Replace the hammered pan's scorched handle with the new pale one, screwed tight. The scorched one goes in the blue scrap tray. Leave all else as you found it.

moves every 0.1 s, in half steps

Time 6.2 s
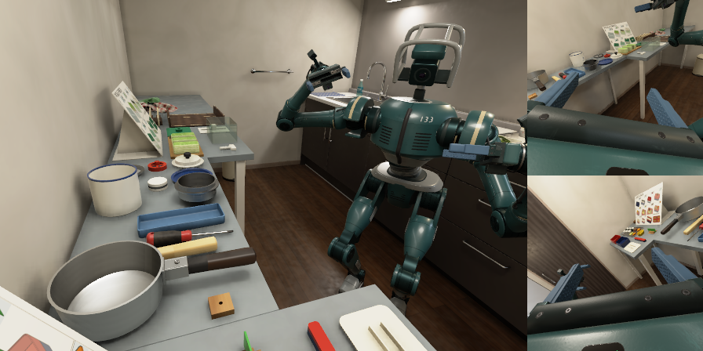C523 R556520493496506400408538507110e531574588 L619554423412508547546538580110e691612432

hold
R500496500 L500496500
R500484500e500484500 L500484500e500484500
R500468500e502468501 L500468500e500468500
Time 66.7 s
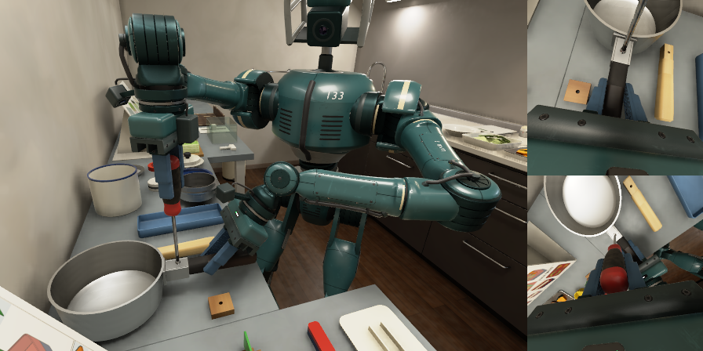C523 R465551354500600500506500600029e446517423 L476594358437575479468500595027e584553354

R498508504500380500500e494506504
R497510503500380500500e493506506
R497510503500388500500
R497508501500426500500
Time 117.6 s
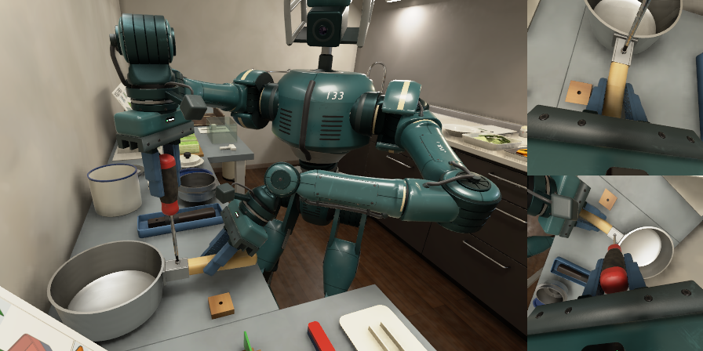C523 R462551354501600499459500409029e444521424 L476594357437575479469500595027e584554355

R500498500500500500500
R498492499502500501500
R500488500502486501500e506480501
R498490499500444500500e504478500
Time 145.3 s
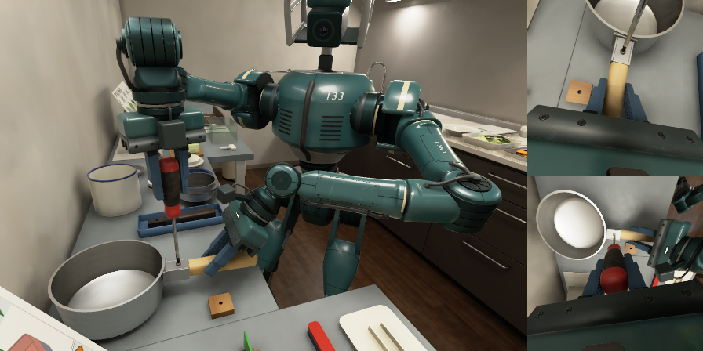C523 R464552353501600499581500558029e446519423 L476594357437575479469500595027e585554355

R498510499500508500500
R497512501
R495510498501508498500
hold
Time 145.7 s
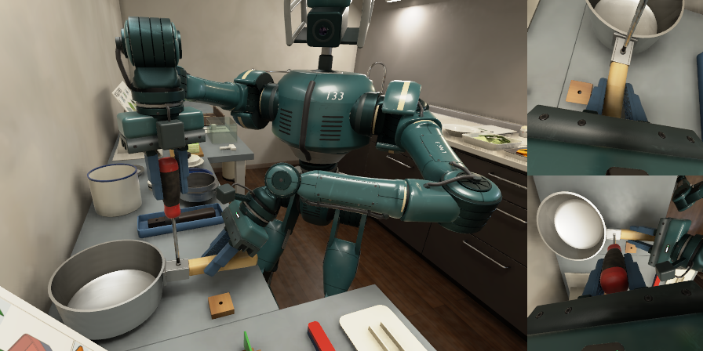C523 R464552353501600499583499556029e445519423 L476594357437575479469500595027e585554355

R498512499500508500500
R497512501500512500500
R500500500500500500500 L498500499500500500500
R498500499
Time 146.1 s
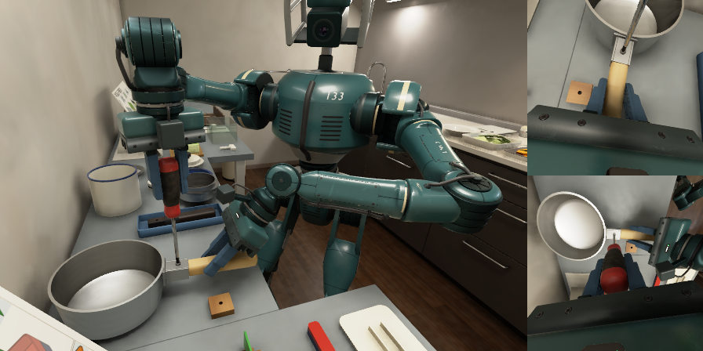C523 R464552352501600498583500556029e445519423 L476594357437575480470500595027e585554355

hold
L502502501
hold
L500502500500500500519
hold
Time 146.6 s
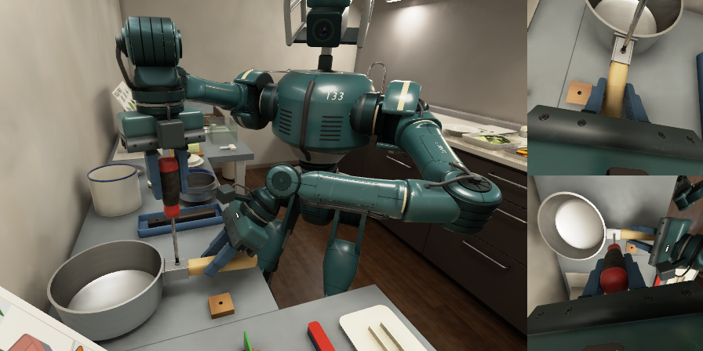C523 R464552353501600498583500556029e445519423 L476594357437574479470501595034e585554355

hold
hold
hold
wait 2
R500492500
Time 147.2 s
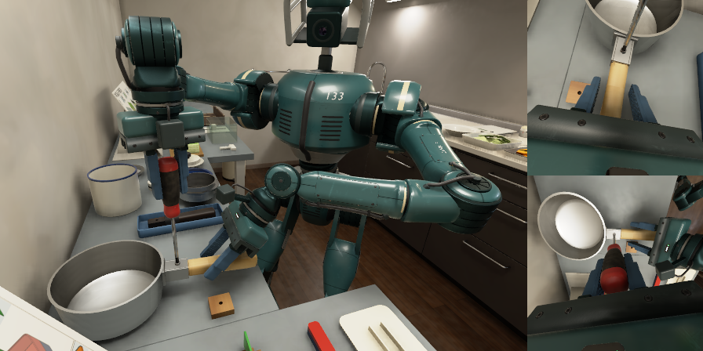C523 R464552353501600498583500556029e445519423 L476594357437575479470500595046e585554355

R500480500 L502498501
R500460500502502496500 L509490504
R504446506498504495500 L519478506
R513462521492514483500 L533460510500502500500
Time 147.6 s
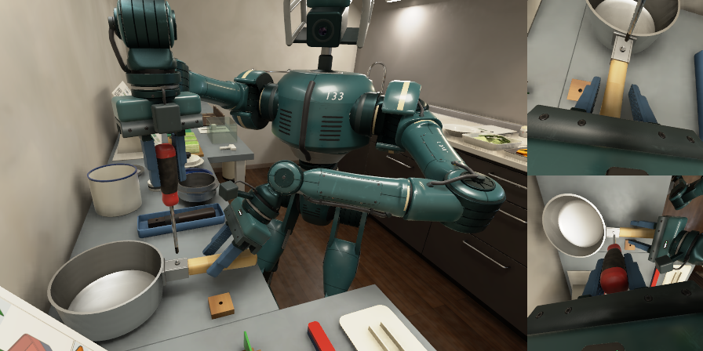C523 R464545353503600498584498555029e447515423 L478592358437575479469500595046e586553354

R522486538487528470500 L545444518498508504500
R527516553486540452500e408550571 L551434529495522515500
R538530563486548442500 L554428537492538527500
R543538571490550434500 L551426542489552539500
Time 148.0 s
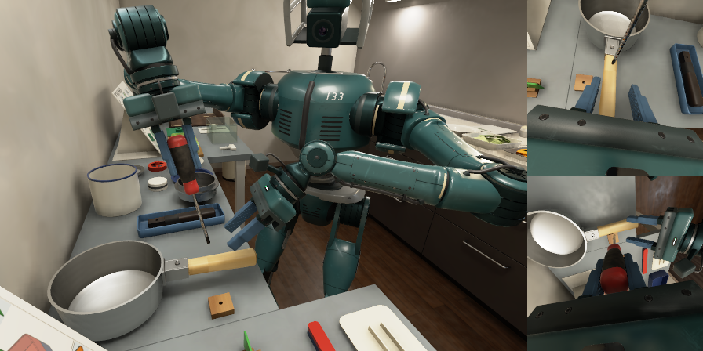C523 R470546363530594484592476533029e430524437 L488579363427567487484501599046e601549354

R543536571495548432500 L548426545486560546500
R535530564499540438500 L543434541483552547500e597484528
R528524552501530448500 L536444531484540541500e575480524
R523520541502524455500 L530452526486532536500e551502523
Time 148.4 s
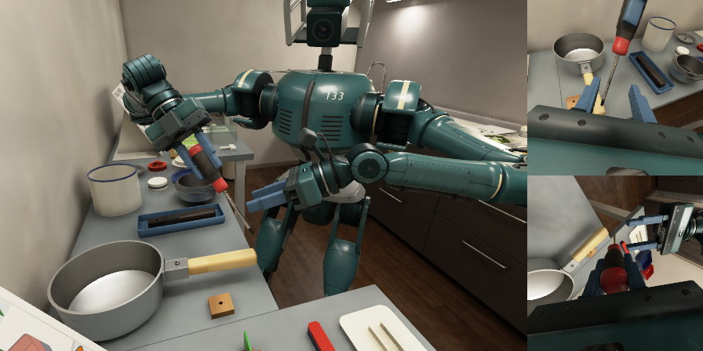C523 R478553376560573468579439508029e418541458 L497565372410541512519513597046e622546359

R520518535504520462500 L526460520490526533500
R514512528502514470500 L521470518491520526500
R506508516502508481500 L513482510494512515500
R502504505 L505494504498506505500
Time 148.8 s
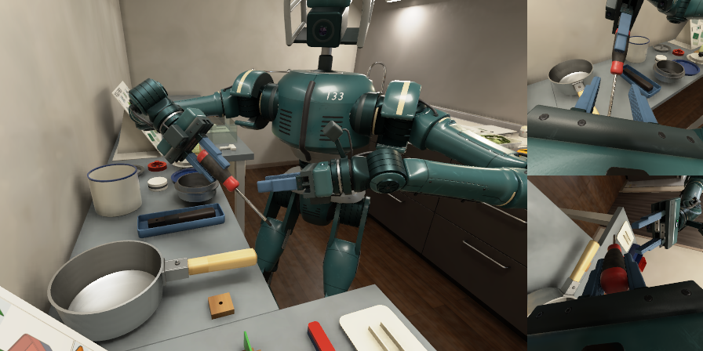C523 R481556382571559462564423499029e415547469 L502558375406525524530524592046e628551363

L500500500
hold
hold
L492502503
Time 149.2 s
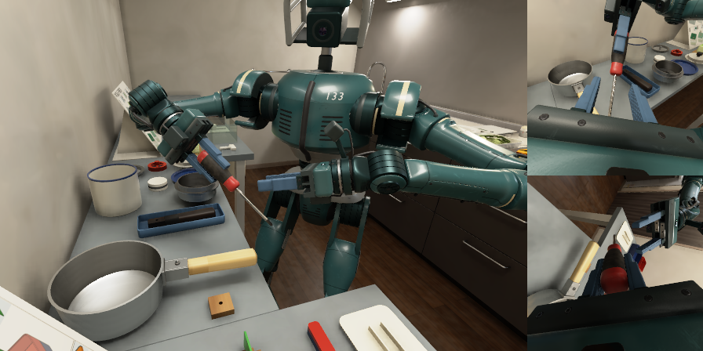C523 R481556382571559462563423499029e415547469 L502558375406525525531524592046e628551363

L482506507
L464510512501498503500
L449514517503496503500
L446516518
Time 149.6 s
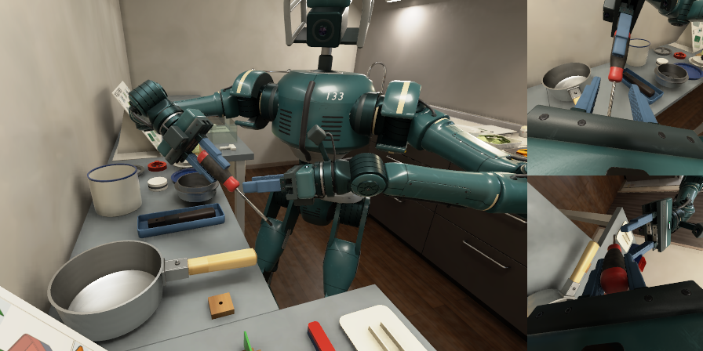C523 R481556382571559462564423499029e415547469 L493561378406523523529523593046e621551360

L450512515
L463510510
L478506506e477498492
L490504502
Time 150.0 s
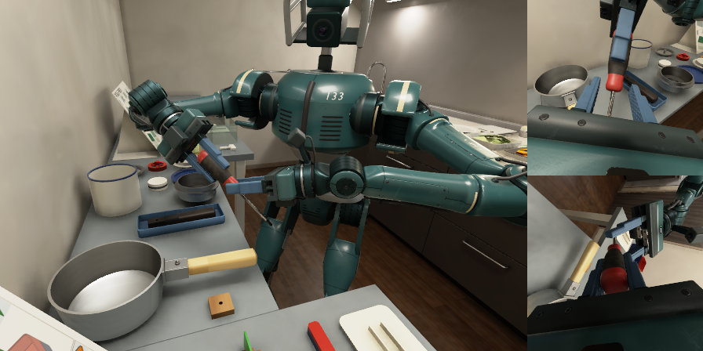C523 R481556382571559462564423499029e415547469 L486562380406523523528523593046e613551357

hold
hold
L500500500500500500460
L500500500500500500460
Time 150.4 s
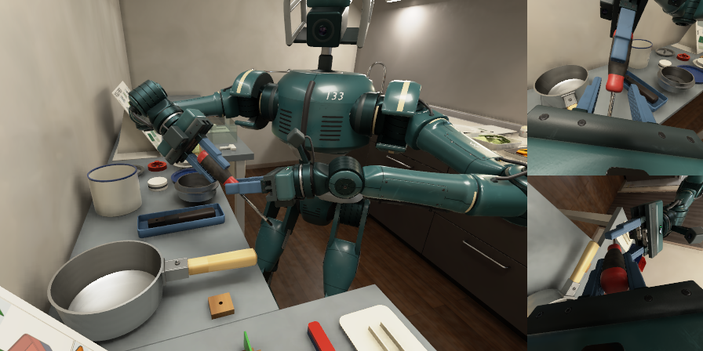C523 R481556382571559462563423499029e415547469 L486563380405523523528523593039e612551357

L500500500500500500460
L500500500500500500465
hold
R500498500
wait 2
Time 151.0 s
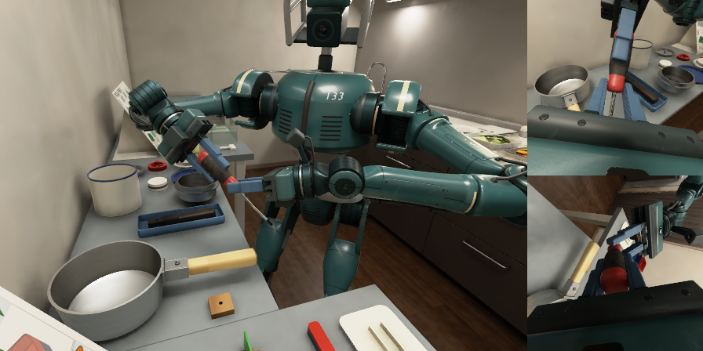C523 R481556382571559462564423499029e415547469 L486563380405523523528523593025e612551357

R500500500498500499525
hold
R500500500500500500500
R500500500
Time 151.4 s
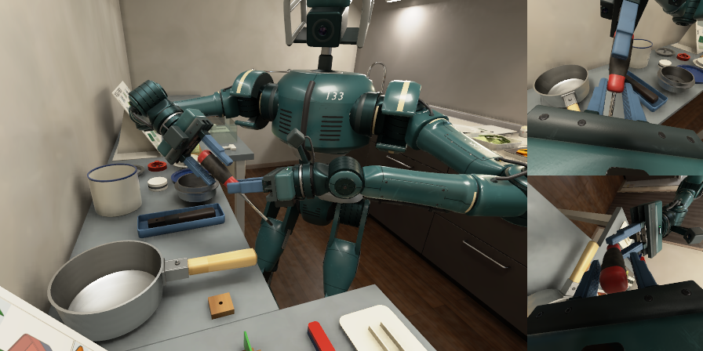C523 R481556382571559462563423499051e415547469 L486563380406523523528523593025e612551357

L500498500
hold
R497498503
R486490507
